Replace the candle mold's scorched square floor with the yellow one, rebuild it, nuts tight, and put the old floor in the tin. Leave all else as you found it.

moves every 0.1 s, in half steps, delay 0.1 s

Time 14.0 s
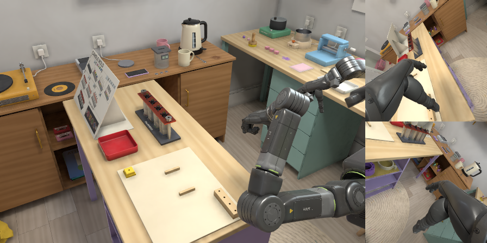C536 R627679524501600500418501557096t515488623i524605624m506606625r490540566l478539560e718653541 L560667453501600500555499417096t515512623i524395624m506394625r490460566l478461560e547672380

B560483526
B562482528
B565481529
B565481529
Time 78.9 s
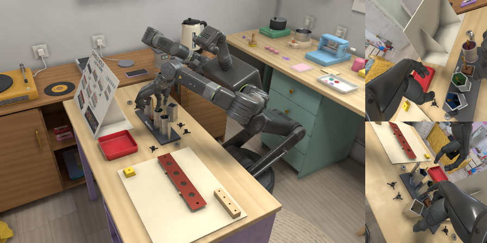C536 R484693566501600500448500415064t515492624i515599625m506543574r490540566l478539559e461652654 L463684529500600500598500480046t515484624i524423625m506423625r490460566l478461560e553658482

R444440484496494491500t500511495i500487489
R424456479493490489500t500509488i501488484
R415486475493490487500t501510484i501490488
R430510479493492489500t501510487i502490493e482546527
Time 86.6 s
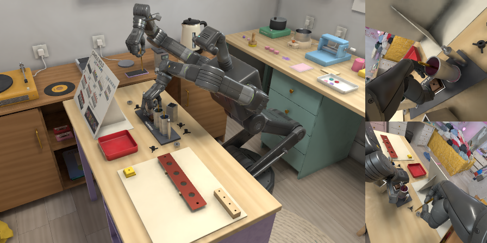C536 R447659606512599494455500411000t519536606i520552608m506544567r490542559l479541554e465661685 L463709561511597480588500547045t515483624i524423625m506423625r490460566l478461560e526645515

L501528498
L501536498
L502532499t500498500i500503500m500502500
L504522499t500492500i500508500m500508500
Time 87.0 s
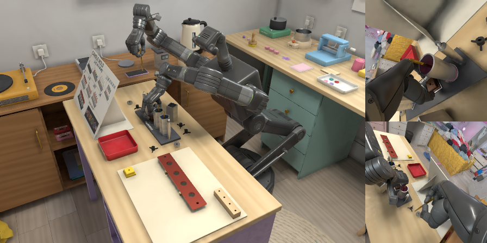C536 R447659606512599494455500411000t519536606i520552608m506544567r490542559l479541554e465661684 L462715561511597480588500547045t515483624i524423625m506423625r490460566l478461560e525648515

L503512497t500489500i500512500m500512500
Lt500496500i500504500m500505500
Lt500496499i499502499m500501499r500500499l501500499
Lt501488497i499505498m500503498r500500497l501500497
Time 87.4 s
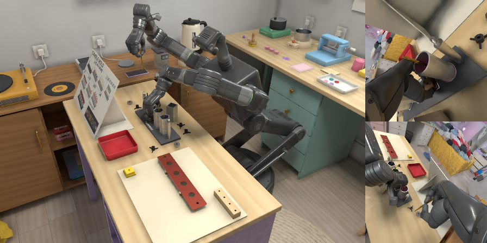C536 R447659606512599494455500411000t519536606i520552608m506544567r490542559l479541554e465661685 L463717560511597480588500547032t515477624i524430625m506430625r490460566l478461559e524649515

Lt502480495i499509498m500507497
Lm500508498r500500497
Lt502481495i499511498m499509498r500500497l501499498
Li499512497m499509497l501499498
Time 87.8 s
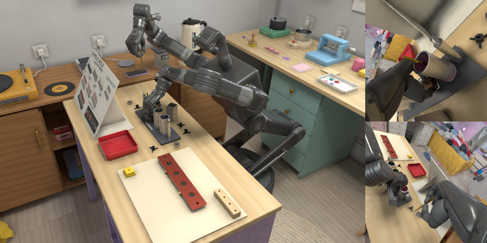C536 R447659606512599494455500411000t519536606i520552608m506544567r490542559l479541554e465661684 L463717560511597480588500547029t515474624i524430625m507431625r490460562l479461556e524649515

L502494499r500500497l501499498
L504480499t501481495r500499497l500500498
L504460499
L503448497r500499497l500500498
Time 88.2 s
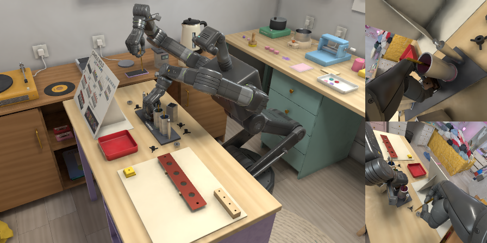C536 R447659606512599494455500411000t519536606i520552608m506544567r490542559l479541554e465661684 L463714560511597480588500547028t515475624i524432625m506432625r490460559l479460554e524648515

L502440499e503474528
L502440499
L502438499r500499499l500499499
L503440497
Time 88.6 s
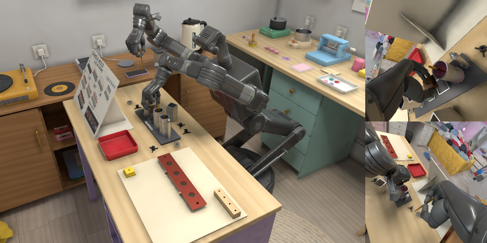C536 R447659606512599494455500411000t519536606i520552608m506544567r490542559l479541554e465661685 L463701561511597480588500547028t515475624i524432625m506432625r490459557l479460552e528643516

L503438497
L503440497t502480494r499499499l500499499
L502442493500504500500e503480528
L499446482500512500500
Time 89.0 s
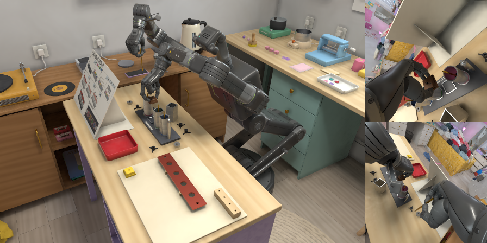C536 R447659606512599494455500411000t519536606i520552608m506544567r490542559l479541554e465661685 L462687560511597480589500546028t515475624i524432625m506432625r490458556l478458551e532638516

L495458464500528500500
L490476445500548500500
Rt499503499 L486498431500562500500
L484518424501566502500e520550426
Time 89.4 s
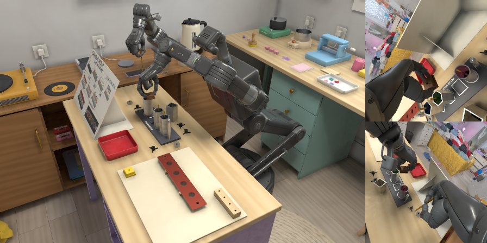C536 R447659606512599494455500411000t518536606i520552608m506544567r490542559l479541554e465661684 L460681550505597478598499518028t515474624i524432625m506431625r490458556l478458551e538642504

L484544425501566502500e517562429
L487572433500560500500e510572437
L488592437500556500500e502582446
L489600441500552500500e502578454
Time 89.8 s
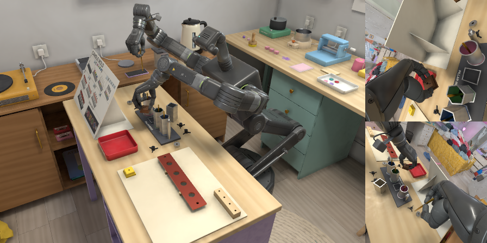C536 R447659606512599494455500411000t517536606i520552608m506544567r490542559l479541554e465661685 L456692537496597478598499479028t515474624i524432625m506431625r490458556l478458551e543653491

L493592448501546502500
L494576462501538502500
R504498499500500500500 L496558476500526500500
L500556485
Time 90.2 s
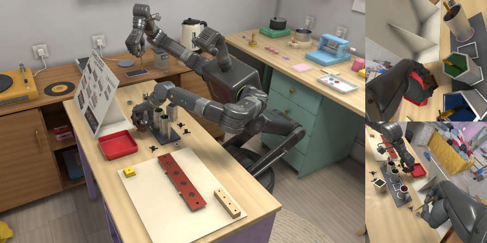C536 R447659605512599494455500411000t517536606i520552608m506544567r490542559l479541554e465662684 L453709528489598481587500450028t515474624i524432625m506431625r490458556l478458551e546670481

L501550489
L503542495
L502532499t501490498i499505499m500504499e486502508
L502520499t500499500i500501500m500501500
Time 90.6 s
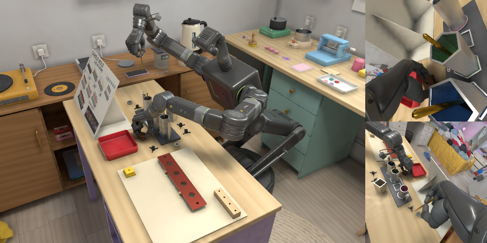C536 R447659606512599494455500411000t517536606i520552608m506544567r490542559l479541554e465662685 L453719527489598481585500448028t515475624i524432625m506431625r490458556l478458551e546676479

Lt500501500i500499500m500499500
Lt500501500i500498500m500498500
Lt500501500i500497500m500498500
Lt500502500i500497500m500497500
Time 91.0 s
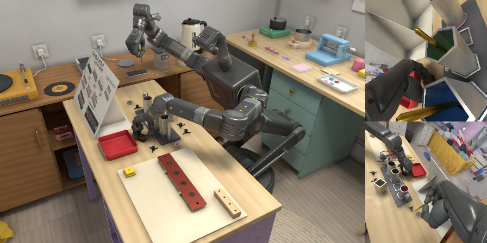C536 R447659606512599494455500411000t517536606i520552608m506544567r490542559l479541554e465661685 L453720527489598481585500448033t515477624i524429625m506429625r490458556l478458551e546676479

Lt500506500i500493500m500494500r500500503l500501503
Lm500495500r500501504
Li500496500r500502508l501502506
Ll501501503
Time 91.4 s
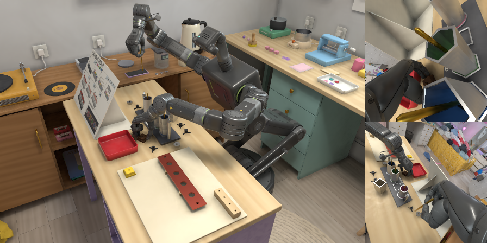C536 R447659606512599494455500411000t517536606i520552608m506544567r490542559l479541554e465661685 L453720527489598481585500448043t515482624i524423625m506424625r490459559l478459554e546676479

L504492499
L503478497r500500502l500500502
L502462491r500500502
L500452485
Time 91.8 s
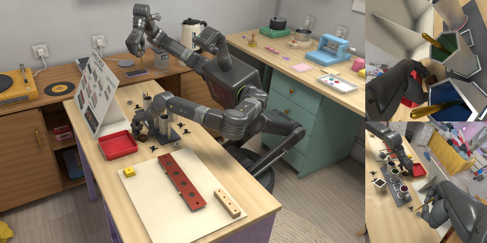C536 R447659606512599494455500411000t517536606i520552608m506544567r490542559l479541554e465661685 L453716526489598481585500448045t515483624i524423625m506424625r490460565l478460558e547674479

L497454466500488500500l500500501
L494462446501470502500
L492472422500454500500e495470512
L489476404500446500500e493466514
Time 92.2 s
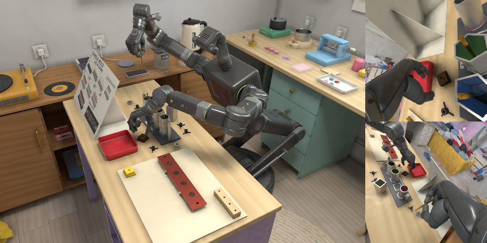C536 R447659606512599494455500411000t517536606i520552608m506544567r490542559l479541554e465661685 L452707516492598479593500464045t515483624i524423625m506424625r490460566l478460558e549670479

L486480392498444501500
L485490390498444501500l501501501
L485504390500444500500
L485516388500442500500
